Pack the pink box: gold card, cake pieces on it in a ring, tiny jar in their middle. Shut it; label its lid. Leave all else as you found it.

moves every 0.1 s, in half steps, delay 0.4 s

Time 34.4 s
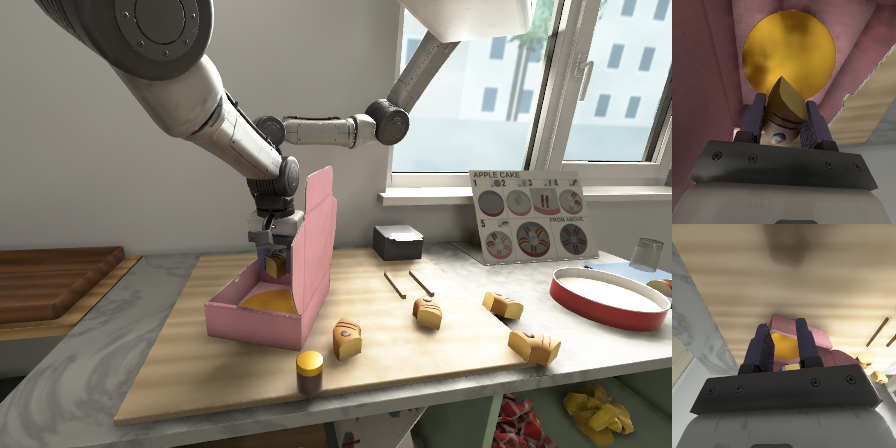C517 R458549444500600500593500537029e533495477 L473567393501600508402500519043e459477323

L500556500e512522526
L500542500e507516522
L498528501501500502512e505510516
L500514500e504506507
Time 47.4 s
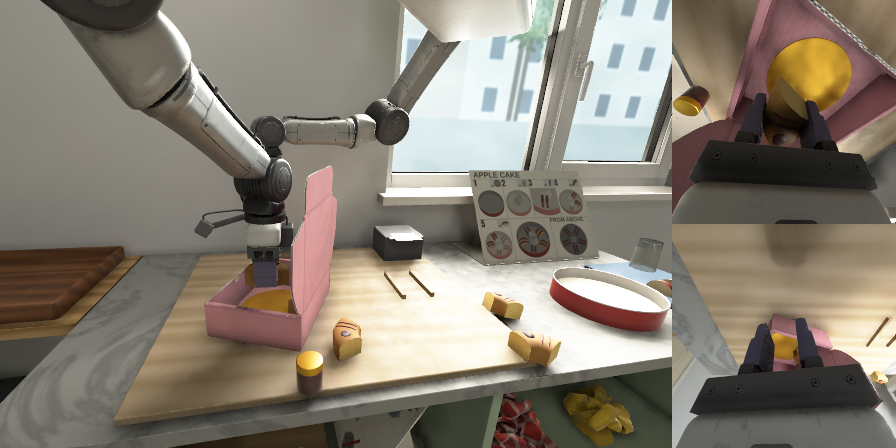C517 R458549444500600500593500537029e533494477 L470567381500600500488500599042e451468322

L502560499
L500556500
L500542500
L500528500500500500512
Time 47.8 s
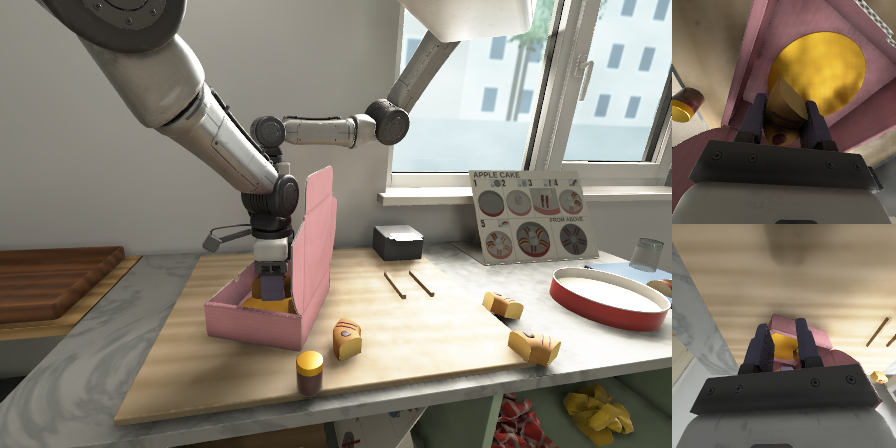C517 R459549444500600500593500537029e533494477 L473576380500600500488500599042e454474326

L500514500
hold
hold
L500498500
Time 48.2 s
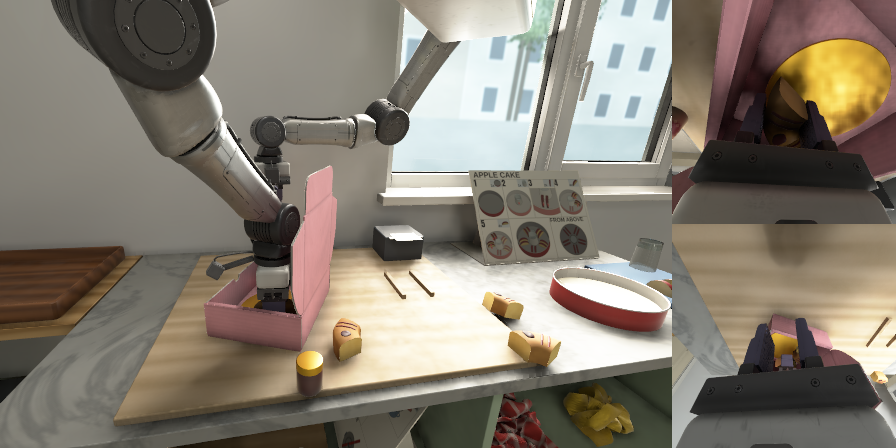C517 R458549444500600500593500537029e533494477 L474587380500600500488500599042e457479330

hold
hold
hold
L500474500
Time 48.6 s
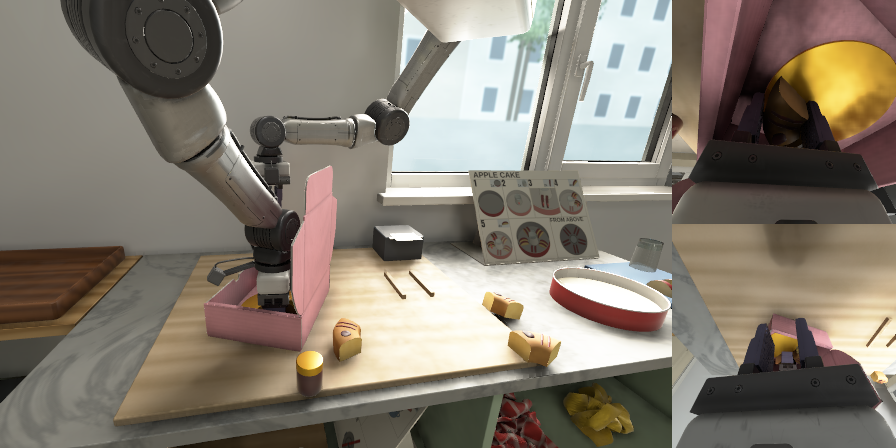C517 R458549444500600500593500537029e533494477 L474588380500600500488500599054e457479330

L498448501
L487430501
L479430501500500500508
L472436497
L472452482499502498500
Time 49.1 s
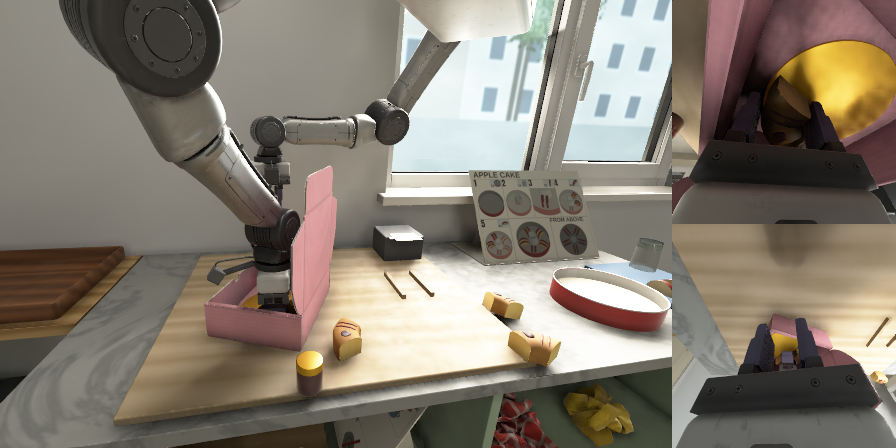C517 R459549444500600500593500537029e533494477 L474585380500600500488500599054e456477328

L479472459499504498500
L488490434500506500500
L496502405500508500500
L503506386500508500500
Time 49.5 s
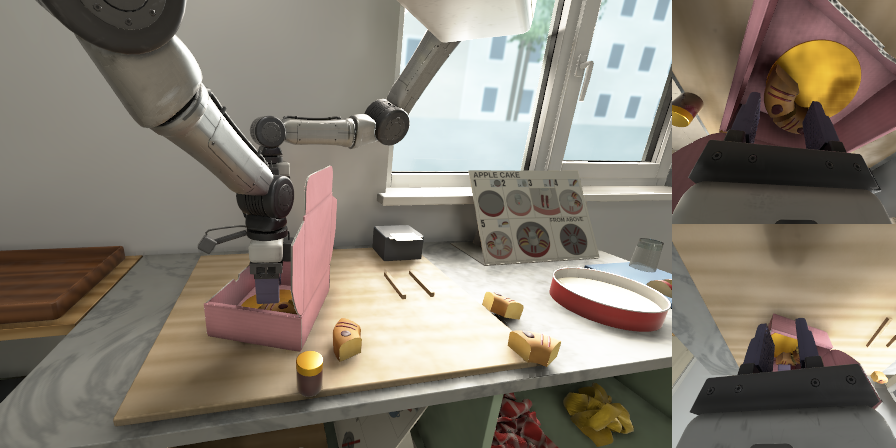C517 R458549444500600500593500537029e533494477 L469571380500600500488500599054e451468322

L513506375500510500500
L525506377500512500500
L544504386500514500500
L559502400500514500500
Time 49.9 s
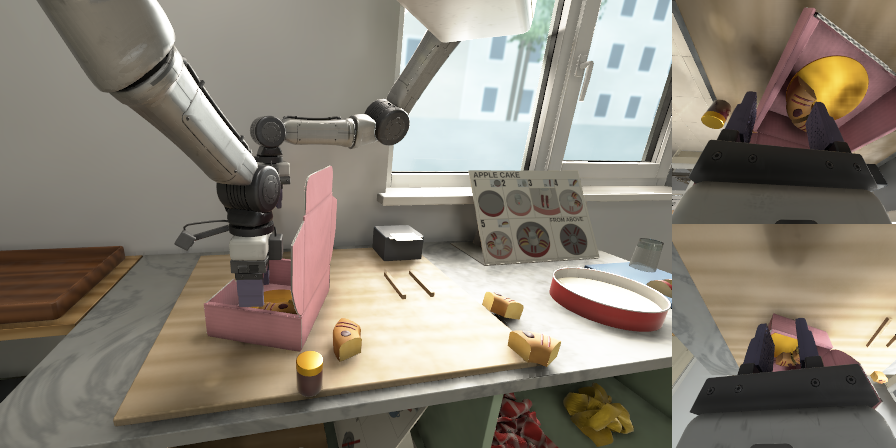C517 R458549444500600500593500537029e533494477 L467569365500600500492500600062e453461311

L578502421500514500500
L594500442500516500500e528502477
L610498465500516500500
L621498484500514500500
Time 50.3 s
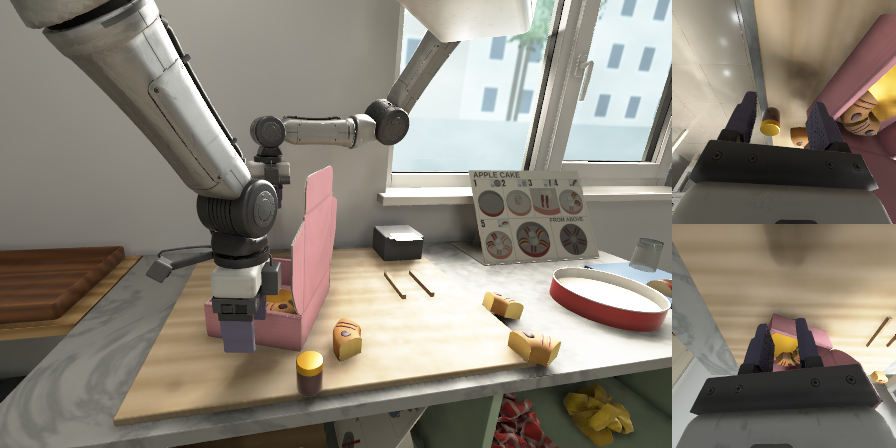C517 R458549444500600500593500537029e533494477 L473570341500600500501500600062e459454300

L627498502500512500500
L628496515500512500500
L624496527500510500500
L623496533500510500500
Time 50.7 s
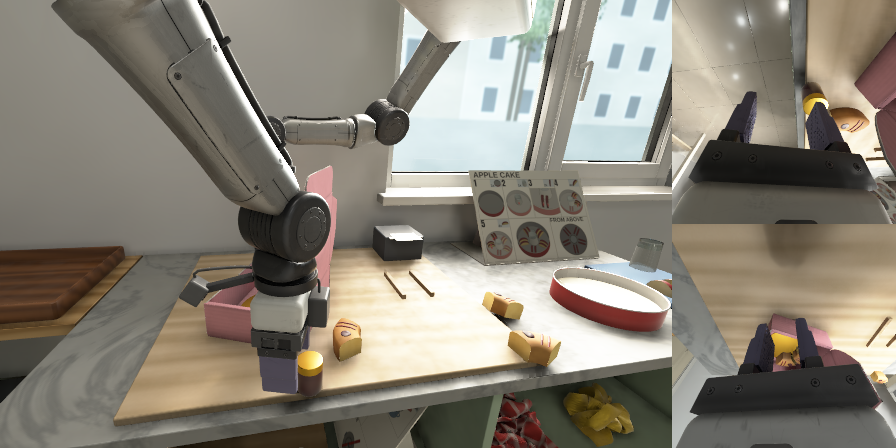C517 R458549444500600500593500537029e533495477 L493570330500600500512500599062e465456296

L622496538500508500500
L621496544500508500500
L618496548500508500500
L618496550499508498500e566568541
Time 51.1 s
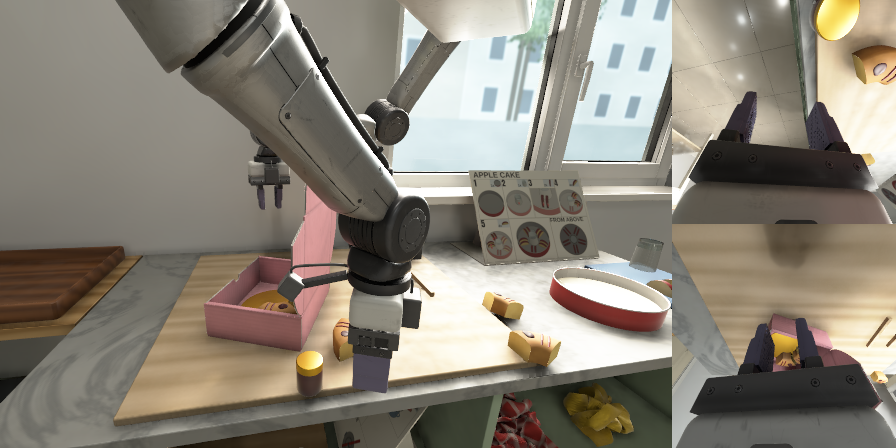C517 R458549444500600500593500537029e533494477 L519569333500600500520500598062e475467297

L616496551499508498500e570566546
L614498555500508500500
L615498557500508500500
L613496558500506500500
